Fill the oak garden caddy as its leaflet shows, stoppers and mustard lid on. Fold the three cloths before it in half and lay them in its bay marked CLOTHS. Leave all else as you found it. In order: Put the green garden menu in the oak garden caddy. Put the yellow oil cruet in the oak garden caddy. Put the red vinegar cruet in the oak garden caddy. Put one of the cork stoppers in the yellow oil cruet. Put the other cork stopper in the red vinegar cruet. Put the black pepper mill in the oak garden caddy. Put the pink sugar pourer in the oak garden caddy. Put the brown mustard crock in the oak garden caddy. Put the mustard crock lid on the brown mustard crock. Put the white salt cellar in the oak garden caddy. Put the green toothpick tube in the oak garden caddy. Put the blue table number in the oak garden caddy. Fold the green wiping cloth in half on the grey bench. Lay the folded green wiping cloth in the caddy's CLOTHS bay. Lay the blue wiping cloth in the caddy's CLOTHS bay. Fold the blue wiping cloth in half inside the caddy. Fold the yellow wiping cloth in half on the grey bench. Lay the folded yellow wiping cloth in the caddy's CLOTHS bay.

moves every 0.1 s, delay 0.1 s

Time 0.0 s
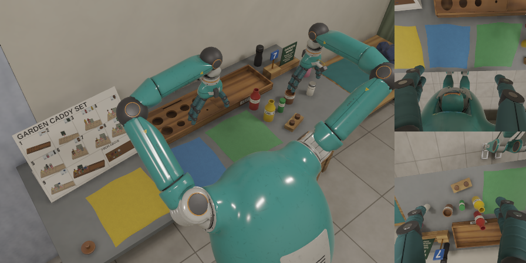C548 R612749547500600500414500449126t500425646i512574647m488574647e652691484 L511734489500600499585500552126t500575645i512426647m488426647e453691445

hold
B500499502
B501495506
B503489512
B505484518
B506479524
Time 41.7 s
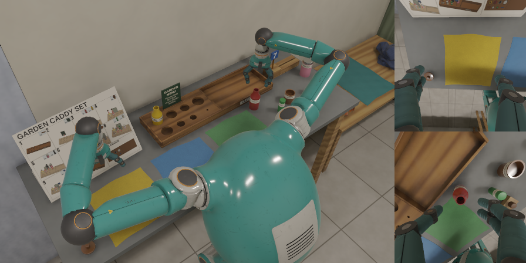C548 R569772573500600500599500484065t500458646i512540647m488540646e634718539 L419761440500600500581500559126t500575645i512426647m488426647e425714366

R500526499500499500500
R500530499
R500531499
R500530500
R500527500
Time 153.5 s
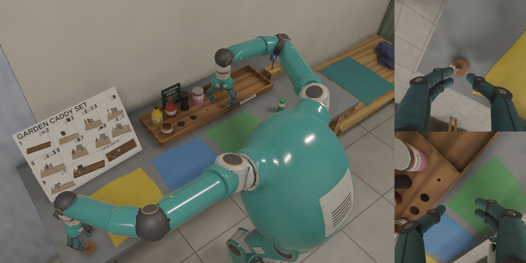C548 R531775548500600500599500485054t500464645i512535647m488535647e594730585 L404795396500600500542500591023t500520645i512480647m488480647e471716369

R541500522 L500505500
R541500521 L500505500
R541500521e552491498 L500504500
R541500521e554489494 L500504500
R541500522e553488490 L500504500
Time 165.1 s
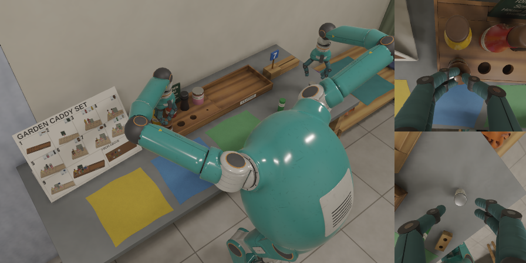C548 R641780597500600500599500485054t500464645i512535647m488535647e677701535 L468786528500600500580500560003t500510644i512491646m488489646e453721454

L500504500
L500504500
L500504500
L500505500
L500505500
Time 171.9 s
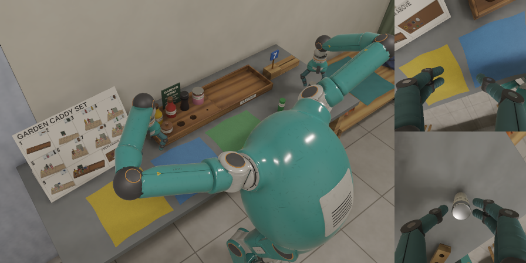C548 R640796597500600500599500485045t500468645i512531647m488531647e675702541 L455767468500600500599500512060t500539646i512462646m488462647e456713391

R500503500 L487497467499510500500
R500503500 L491498476499508500500
R500502500 L493499485500505500500
L496499493
hold
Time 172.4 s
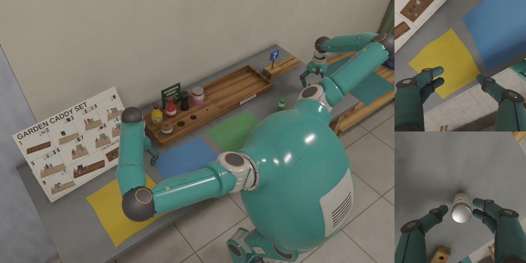C548 R640797597500600500599500485045t500468645i512531647m488531647e674702541 L449766455500600501600500497060t500539646i512462646m488462647e463713381

L500500500
L500500500
hold
Rt500508500i500491500m500491500
Rt500512500i500488500m500488500
Rt500512500i500488500m500488500
Rt500505499i500496499m500496499
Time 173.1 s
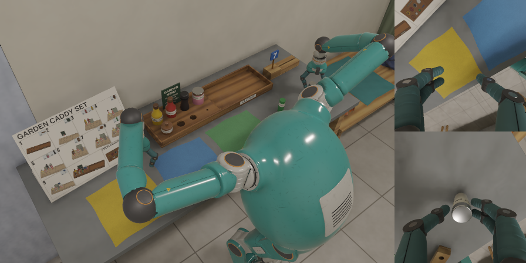C548 R640797597500600500599500485030t500476646i512523647m488523647e674702541 L449766454500600500600500497060t500539646i512462646m488462647e463713381

Rt500508496i500493497m500494497
Rt500515493i500489495m500489495
Rt500516494i500488496m500488496
Rt500516494i500488496m500488496
R500500500
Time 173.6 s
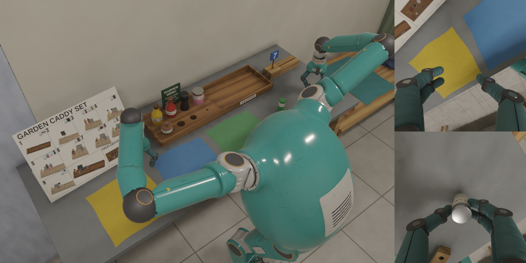C548 R640797597500600500599500485025t500479644i512521646m488521646e674702541 L449766454500600500600500497060t500539646i512462646m488462647e463713381

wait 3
R500497500
R499493500
R499485501
R498479501e504499492
R498471501e505499490
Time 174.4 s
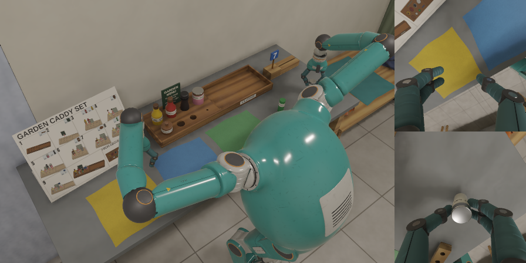C548 R640791597500600500599500485025t500479644i512521646m488521646e675702539 L449766454500600500600500497060t500539646i512462646m488462647e463713381

R495466501e503498491
R484467499e500498497
R471473497500500500500
R461484495
R456494493
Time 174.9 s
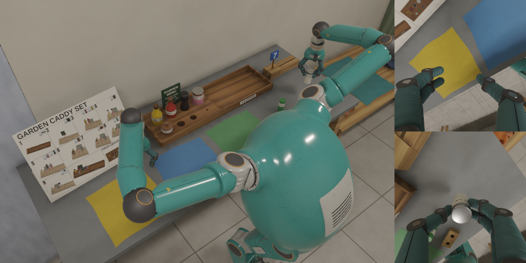C548 R629776596500600500599500485025t500479644i512521646m488521646e675701540 L449766454500600500600500497060t500539646i512462646m488462647e463713381

R454498492
R454499491
R455499490500500501500
R455499489
R455499487
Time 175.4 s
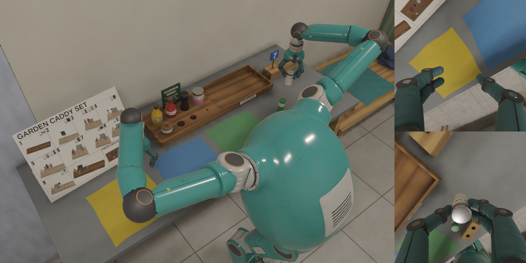C548 R604776591500600500599500485025t500479644i512521646m488521646e668706554 L449766454500600500600500497060t500539646i512462646m488462647e462713381

R455500485
R456500484
R457500482
R458500480
R458501478e467518529
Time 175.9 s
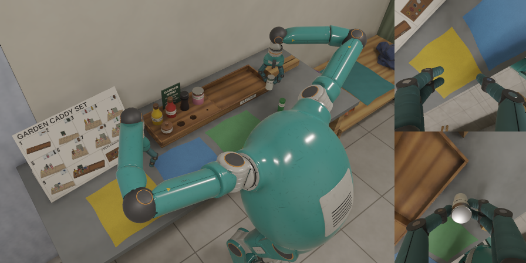C548 R581776582500600500599500485025t500479644i512521646m488521646e654716571 L449766454500600500600500497060t500539646i512462646m488462647e462713381

R459502477
R459501477
R459502478
R459501478
R459501477500500501500
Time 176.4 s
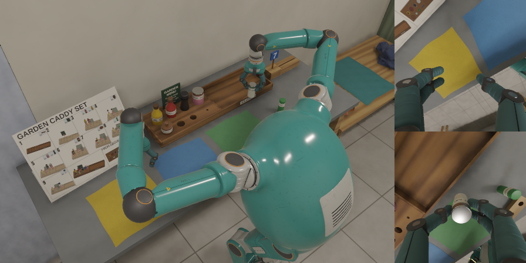C548 R558777569500600500599500485025t500479644i512521646m488521646e631726584 L449766454500600500600500497060t500539646i512462646m488462647e463713381

R459501477
R459501478
R459501478e450506503
R460501477e451503499
R460501477e452503496
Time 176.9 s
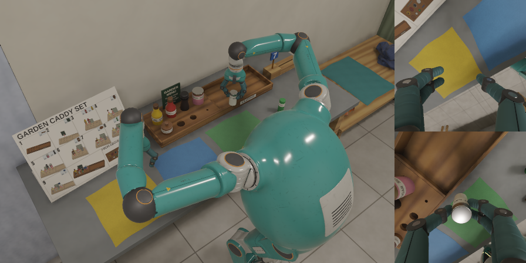C548 R536777557500600500599500485025t500479644i512521646m488521646e604730586 L449766454500600500600500497060t500539646i512462646m488462647e462713381

R459501477
R459502478
R459500478
R459501478
R458501479
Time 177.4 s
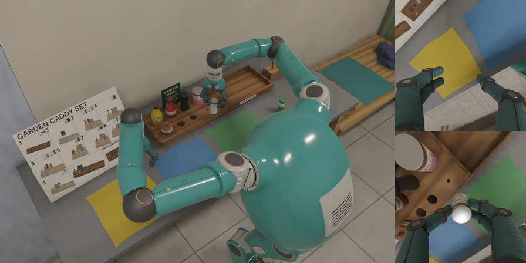C548 R514778545500600500599500485025t500479644i512521646m488521646e579732580 L449766454500600500600500497060t500539646i512462646m488462647e462713381

R458502481
R456502486
R456502491
R458503496
R462504499
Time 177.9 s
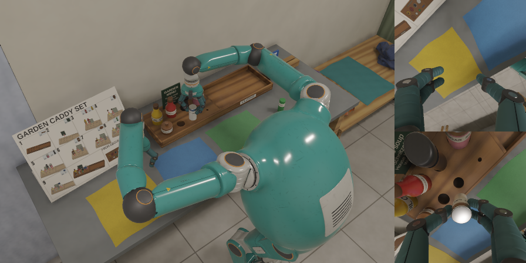C548 R491779539500600500599500485025t500479644i512521646m488521646e558732568 L449766454500600500600500497060t500539646i512462646m488462647e462713381

R472506500
R482509501
R491510501
R497508500
R500504500
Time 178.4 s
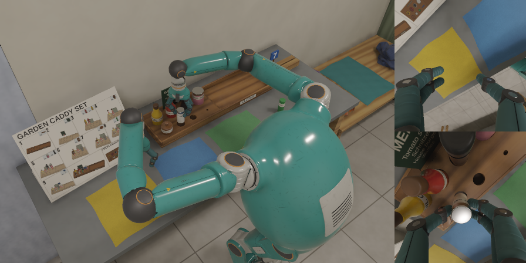C548 R482784539500600500599500485025t500479644i512521646m488521646e552734562 L449766454500600500600500497060t500539646i512462646m488462647e463713381

hold
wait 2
R500500500
R500501499
R500503499
R500504499
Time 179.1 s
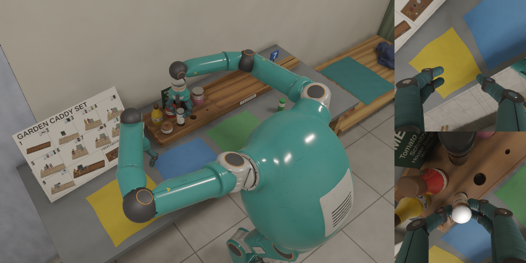C548 R482785538500600500599500485025t500479644i512521646m488521646e552734562 L449766454500600500600500497060t500539646i512462646m488462647e463713381

R501505499
R501505500
R500505500
R500505500
R500505500
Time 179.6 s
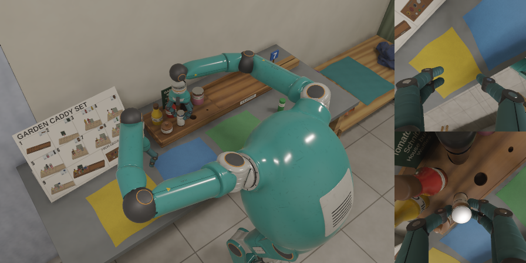C548 R482787538500600500599500485025t500479644i512521646m488521646e552736562 L449766454500600500600500497060t500539646i512462646m488462647e463713381

R500505500
R500505500
R500505500
R500505500
R500505500
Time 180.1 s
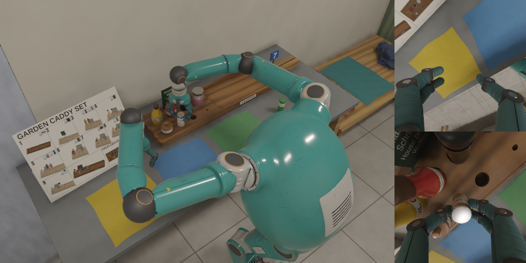C548 R482790538500600500599500485025t500479644i512521646m488521646e553737563 L449766454500600500600500497060t500539646i512462646m488462647e463713381

R500505500
R500505500
R500505500
R500505500
R500505499
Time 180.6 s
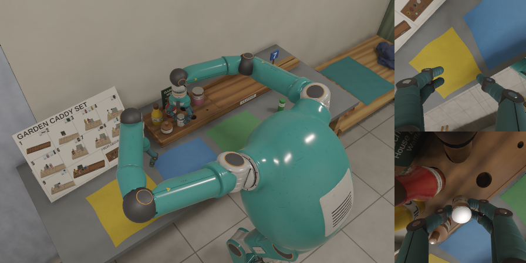C548 R482793538500600500599500485025t500479644i512521646m488521646e553739563 L449766454500600500600500497060t500539646i512462646m488462647e463713381

R500505499
R500504500
R500504500
R500500500
hold
hold
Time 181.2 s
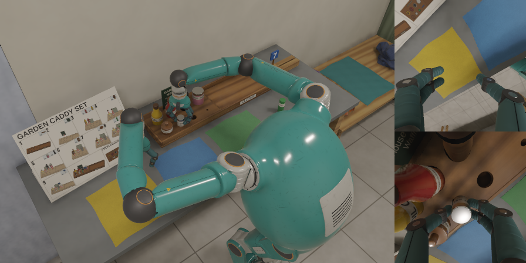C548 R482794538500600500599500485025t500479644i512521646m488521646e553740562 L449766454500600500600500497060t500539646i512462646m488462647e463713381

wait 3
Rt500510497i500492498m500492498
Rt500502500i500498500m500498500
Rt500499500i500501500m500501500
Rt500498500i500502500m500502500
Rt500497500i500504500m500504500
Rt500495500i500506500m500506500
Rt500493500i500507500m500507500
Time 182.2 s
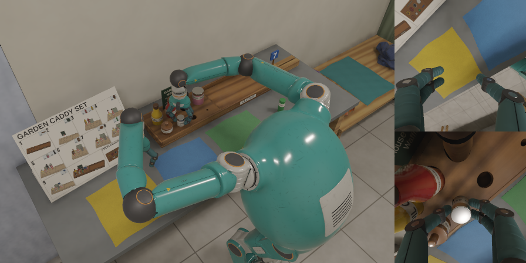C548 R482794538500600500599500485033t500474645i512525646m488525646e553740562 L449766454500600500600500497060t500539646i512462646m488462647e463713381

Rt500494500
Ri500504500
hold
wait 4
R500499500
R500495500
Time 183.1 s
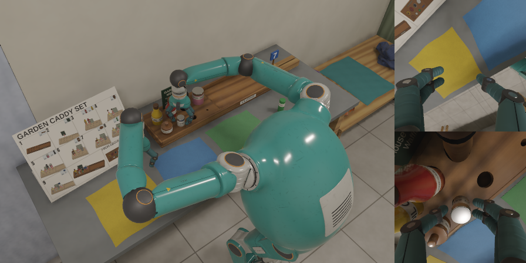C548 R482794538500600500599500485045t500469645i512531646m488530646e553740562 L449766454500600500600500497060t500539646i512462646m488462647e463713381

R500490500
R500482500
R502474500
R507467501
R516467503
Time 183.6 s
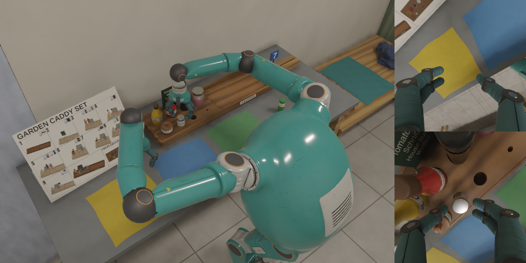C548 R483783538499600500599501485045t500469645i512531646m488530646e553734563 L449766454500600500600500497060t500539646i512462646m488462647e463713381

R530478507
R541490510
R546496511
R546497511
R546498511
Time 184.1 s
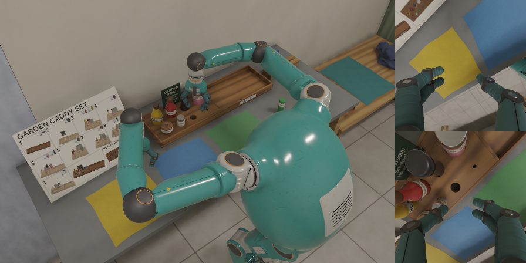C548 R504776543499600501599501485045t500469645i512531646m488530646e570731576 L449766454500600500600500497060t500539646i512462646m488462647e463713381

R545498511
R545499512
R545500512
R545501513
R545500513
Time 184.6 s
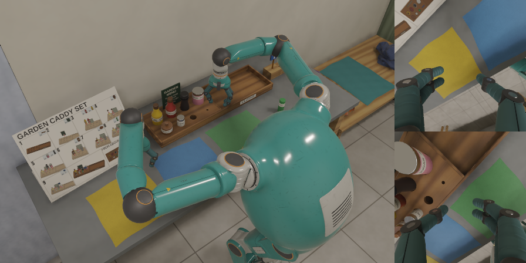C548 R528776549499600501599501485045t500469645i512531646m488530646e593731585 L449766454500600500600500497060t500539646i512462646m488462647e463713381

R545501514
R545501513500501499500
R544501513
R544501513
R545501514
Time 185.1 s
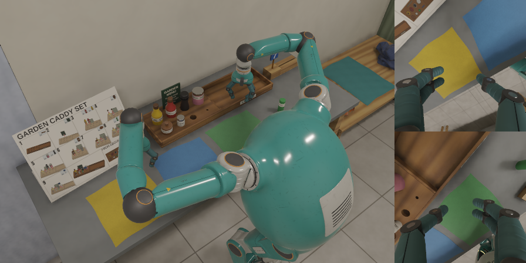C548 R553776557499600501599501484045t500469645i512531646m488530646e621728586 L449766454500600500600500497060t500539646i512462646m488462647e463713381

R545501514
R545501514
R545501513
R545501513
R544502512500500499500
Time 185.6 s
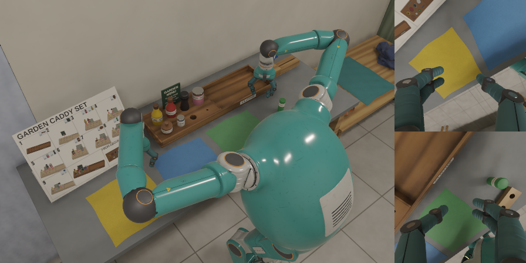C548 R577777564499600501599501484045t500469645i512531646m488530646e651718573 L449766454500600500600500497060t500539646i512462646m488462647e463713381

R544505509
R541507506e535474458
R534507503
R526507501
R517506501
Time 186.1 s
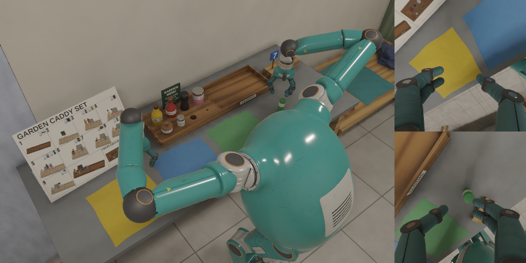C548 R597780567500600500599500484045t500469645i512531646m488530646e668705553 L449766454500600500600500497060t500539646i512462646m488462647e463713381

R510503501
hold
R501501500
hold
hold
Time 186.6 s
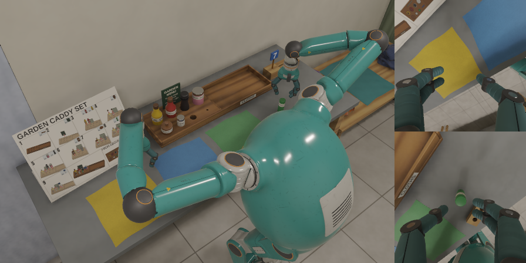C548 R599781567500600500599500484045t500469645i512531646m488530646e670704550 L449766454500600500600500497060t500539646i512462646m488462647e463713381

R500502500t500503500i500496500m500497500
R500505500500499500500t500504500i500497500
R499510500t500502500
R499515500t500504500i500497500m500497500
R499520499499500500500t500510498i500492499m500492499
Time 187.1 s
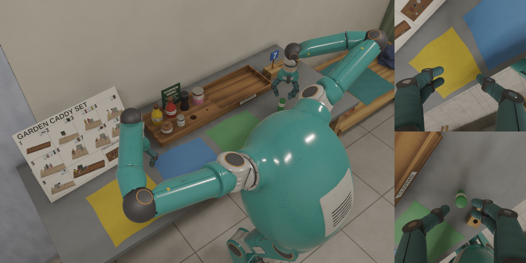C548 R599786567500600500599500485039t500472645i512528646m488527646e668704552 L449766454500600500600500497060t500539646i512462646m488462647e463713381

R500523499t500503500i500498500m500499500
R500521500t500497501i500501501m500501501
R500517500i500503501m500504501
R500512500
R500507500t500499500i500501500m500501500
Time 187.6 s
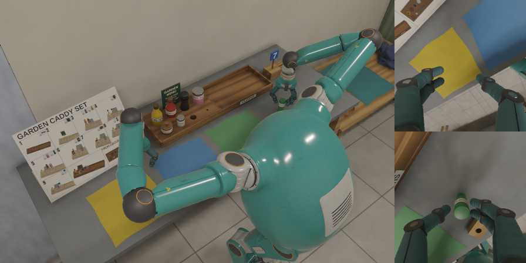C548 R599796567500600500599500485037t500472646i512526647m488527647e666706556 L449766454500600500600500497060t500539646i512462646m488462647e463713381

R500503500
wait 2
Rt500504500i500495500m500496500
Rt500512500i500488500m500488500
Rt500504499i500497499m500497499
Rt500502500i500497500m500498500
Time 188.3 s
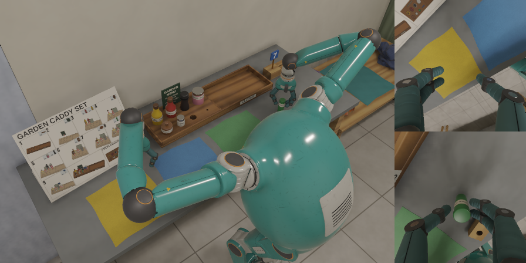C548 R599796567500600500599500485025t500479646i512521647m488521647e666707557 L449766454500600500600500497060t500539646i512462646m488462647e463713381

Rt500501500i500498500m500498500
Rt500507498i500494499m500494499
Rt500512496i500490497m500490497
Rt500501500i500499500m500499500
Rt500504499i500496499m500497499
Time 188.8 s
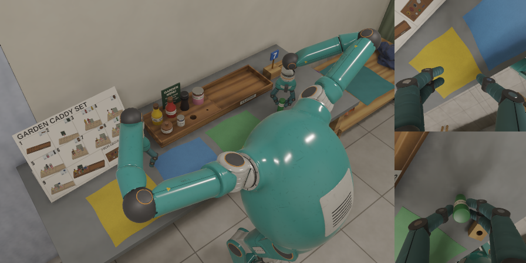C548 R599796567500600500599500485020t500481645i512518646m488518646e666707557 L449766454500600500600500497060t500539646i512462646m488462647e463713381

Rt500510497i500492498m500493498
Rt500514495i500489496m500490497
hold
Rt500513495i500488496m500490497
Ri500489496
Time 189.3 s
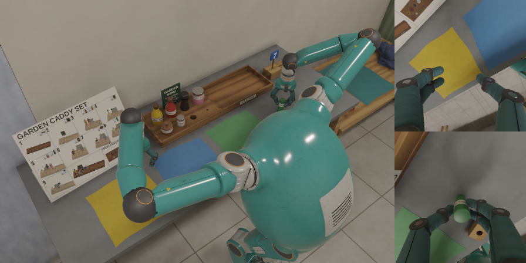C548 R599796567500600500599500485019t500482645i512518646m488518646e666707557 L449766454500600500600500497060t500539646i512462646m488462647e463713381

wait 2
R500497500
R499493500
R499486501
R498479502
R496471502
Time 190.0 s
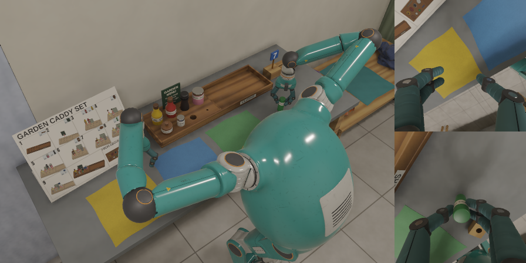C548 R599792567500600500599500485019t500482645i512518646m488518646e667705555 L449766454500600500600500497060t500539646i512462646m488462647e463713381

R491467500
R477473496
R464484493
R456493491
R454498489
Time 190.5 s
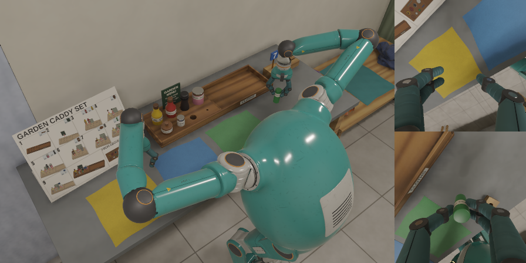C548 R587779565500600500599500485019t500482645i512518646m488518646e659713566 L449766454500600500600500497060t500539646i512462646m488462647e463713381

R454500488
R454500488e446531536
R453500488e442523528
R453500488e443520522
R454500488e443517515
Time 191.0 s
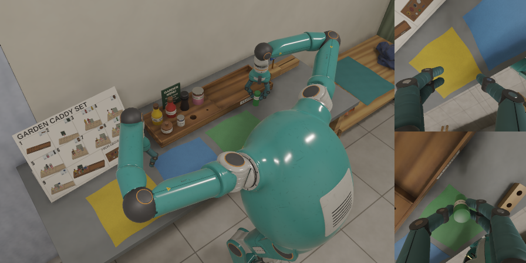C548 R562779559500600500599499485019t500482645i512518646m488518646e629728584 L449766454500600500600500497060t500539646i512462646m488462647e463713381

R455501488
R454499488
R454501488
R454500489
R454501489
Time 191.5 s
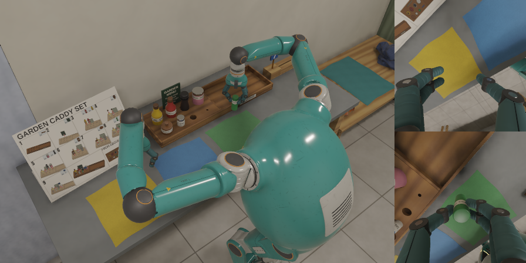C548 R537779553501600500599499485019t500482645i512518646m488518646e599734586 L449766454500600500600500497060t500539646i512462646m488462647e463713381

R454501490
R454501492
R453501495
R453501497
R456501499
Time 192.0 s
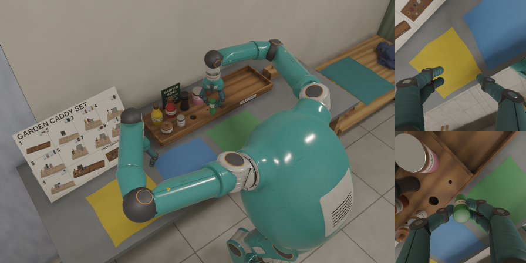C548 R512779548501600499599499485019t500482645i512518646m488518646e576735579 L449766454500600500600500497060t500539646i512462646m488462647e463713381

R462502500
R471506500
R481509501
R490510501
R497508500
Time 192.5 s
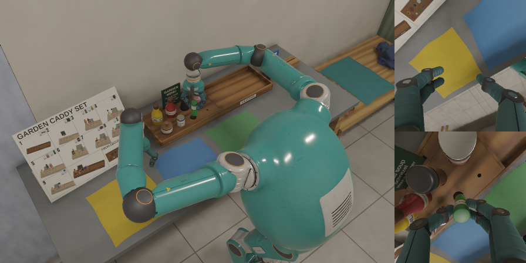C548 R496782548501600499599499485019t500482645i512518646m488518646e565736573 L449766454500600500600500497060t500539646i512462646m488462647e463713381

hold
hold
R500500500
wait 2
R500501500
R501502500
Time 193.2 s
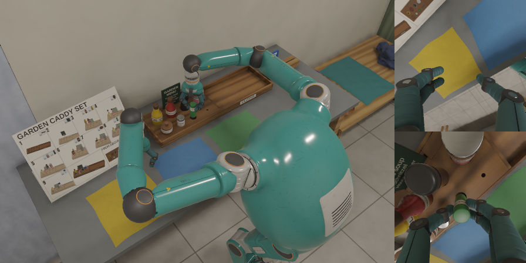C548 R496784548500600500599500485019t500482645i512518646m488518646e565737573 L449766454500600500600500497060t500539646i512462646m488462647e463713381

R501504500
R500505500
R500505500
R500505500
R500505500
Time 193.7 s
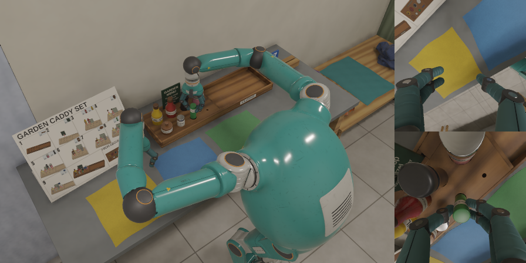C548 R496787548500600500599500485019t500482645i512518646m488518646e565738573 L449766454500600500600500497060t500539646i512462646m488462647e463713381

R500505500
R500506499
R500506500
R500505500
R500505500
